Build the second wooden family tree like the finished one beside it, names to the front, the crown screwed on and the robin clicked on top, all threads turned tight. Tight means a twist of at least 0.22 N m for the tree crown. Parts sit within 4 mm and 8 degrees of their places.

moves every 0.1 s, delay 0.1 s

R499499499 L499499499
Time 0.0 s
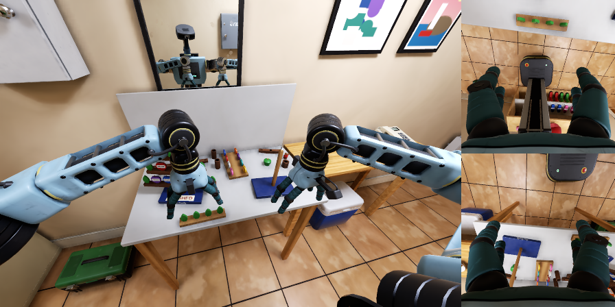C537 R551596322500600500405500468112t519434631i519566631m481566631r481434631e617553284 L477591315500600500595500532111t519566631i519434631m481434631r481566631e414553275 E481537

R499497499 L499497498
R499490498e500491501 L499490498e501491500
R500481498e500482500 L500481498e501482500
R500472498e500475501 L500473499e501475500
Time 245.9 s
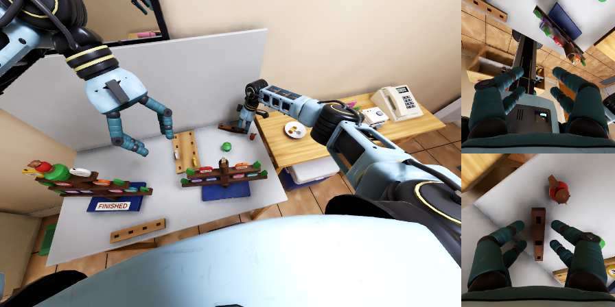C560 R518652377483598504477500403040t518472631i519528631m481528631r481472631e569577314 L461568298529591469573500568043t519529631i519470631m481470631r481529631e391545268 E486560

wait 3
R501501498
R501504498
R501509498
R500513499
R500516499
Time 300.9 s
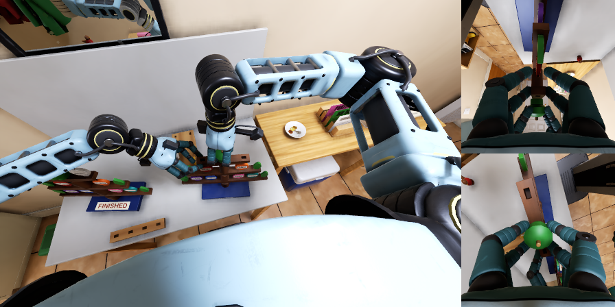C560 R497596305498600500464499407024t519480630i519520630m481521630r481479630e572549320 L475607303564577507489500599016t519516631i519484631m481484631r481517631e381562249 E486560

R501501499500522500500 Lm500536479
Lr500463478
hold
hold
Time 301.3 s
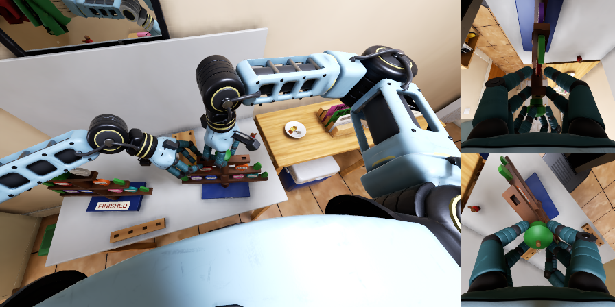C560 R497596304498600500447499415024t519480630i519520630m481521630r481479630e572549320 L475607303564577507489500599016t519516631i519484631m481484631r481518632e382562249 E486560

R501500500 Lm500535479
R501499500t500510497i501484495m501483494r501515495
Rt500503499i500495498m500494498r500505498
Rt500499500i500501500m500501500r500499500
Rt500497500i500503500m500503500r500497500
R501499499500501500500t500495500i500504500m500504500r500495500 L501500498
Rt500490500i500509500m500509500r500490500
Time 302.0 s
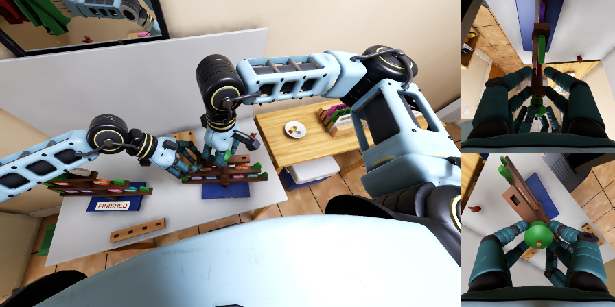C560 R497596305498600500447499415032t519476630i519525630m481525631r481476630e572549320 L475607303564577507489500599016t519516631i519484631m481484631r481518632e382562249 E486560

Rt500491501i500509501r500491501
Ri500506501r500494501
Rt500498501m500502501
Lm500535480
hold
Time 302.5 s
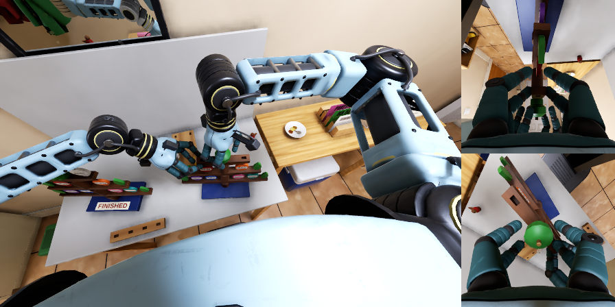C560 R497596305498600500446499416048t519468631i519532631m481532631r481468631e572549320 L475607303564577507489500599016t519516631i519484631m481484631r481517632e381562249 E486560

L501499499
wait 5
R501496499 Lt500511500i500489500m500525485r500473483
R501491500 Lm500523486r500475484
R502484501500500501500 Lm500521486r500477485
R503479504501499502500 Lm500520488r500478487
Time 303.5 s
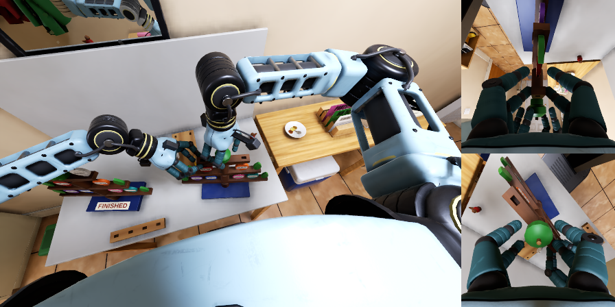C560 R497594305498600500446499416048t519468631i519532631m481532631r481468631e572548319 L475607303564577507489500599030t519524631i519477632m481483630r481517630e381562249 E486560

R507478510501497503500 Lm500518489r500480489
R511480518502494504500 Lm500517491r500482490
R516490527503490506500 Lm500516492r500484491
R520501535504487508500 Lm500514494r500485493
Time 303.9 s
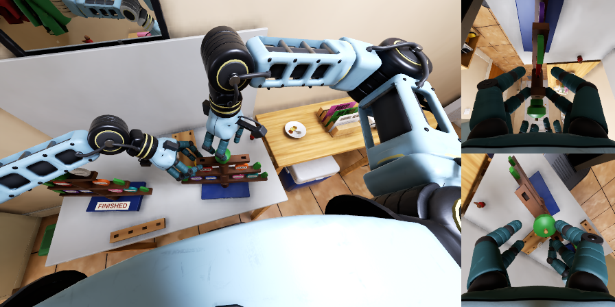C560 R499586310494600501451498413048t519468631i519532631m481532631r481468631e579546318 L475607303564577507489500599037t519527631i519473631m481482628r481517629e382562249 E486560

R522516538504484509500 L498495499m500513495r500487494
R523528539504482509500 L495491499m500511496r500489495
R522538536503482509500 L489486499500502501500m500510496r500490496
R521543534503483509500 L484483501500505502500t500494500i500506500m500504500r500496500
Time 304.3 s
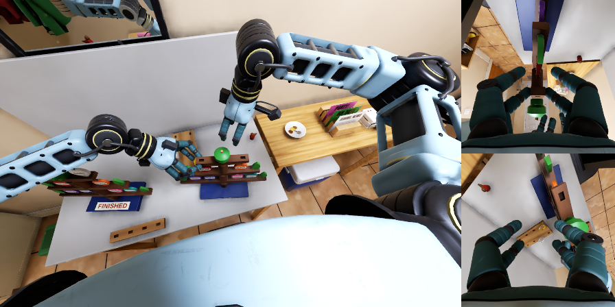C560 R506593324482598502470497405048t519468631i519532631m481532631r481468631e592552312 L474606303564577507489500599037t519527631i519473631m481482629r481517628e380561248 E486560

R520546532504486509500 L479485507500511505500m500497502r500503502
R520548533504488509500e522515482 L477489513501518508500t500494500i500506500m500491504r500510504
R519549533503491510500 L477498520502525512500t500499500i500502500m500496503r500505503
R519548533503493510500 L479507525503531516500t500494498i500510497m500508499r500492499
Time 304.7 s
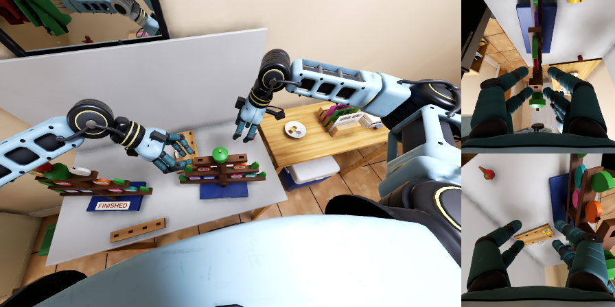C560 R513610336471596501488498401048t519468631i519532631m481532631r481468631e601559306 L466601306558581498505499600025t519521631i519479631m481481630r481519630e382559253 E486560

R517543529503495509500 L483520526505534518500t500497500i500503500m500502501r500498501
R514535524503496508500 L488531525507536518500t500493498i500510497m500507498r500494498
R510526517502498506500 L493540524509536517500t500501501i500498501m500497501r500503501
R506518511502499504500 L497547522511537517500
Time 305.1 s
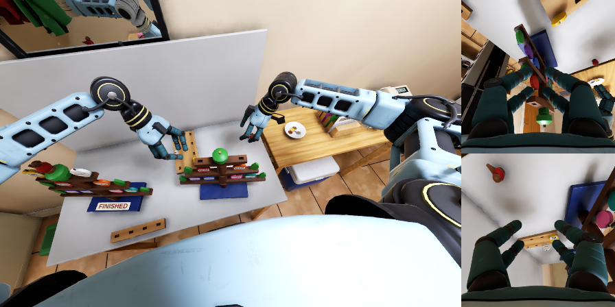C560 R519625346461592501495499400048t519468631i519533631m481532631r481468631e603564302 L459610315536592483546498589013t519515630i519486630m481486630r481515630e391560267 E486560

R503509505 L502551521513537516500
R501503501501500501500 L505553520515537514500t500501500
L508553518515535512500
L508550516515532510500
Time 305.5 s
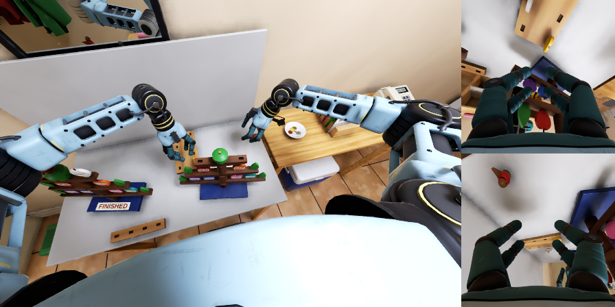C560 R520629349458591502496500400048t519468631i519533631m481532631r481468631e603565301 L459628323512598486581498558020t519518631i519482631m481483631r481517631e402565276 E486560

L508544513513526507500
L506536509510519505500
L504525504506512503500
L502516501
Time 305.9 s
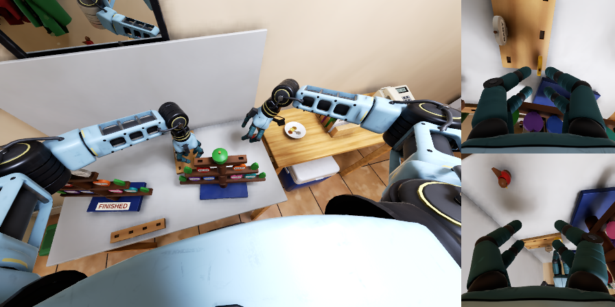C560 R520629349458591502495500400048t519468631i519533631m481532631r481468631e603565301 L461642328501600497594500533020t519518631i519482631m481482631r481518631e407568278 E486560

L500508500502502500500
hold
hold
hold
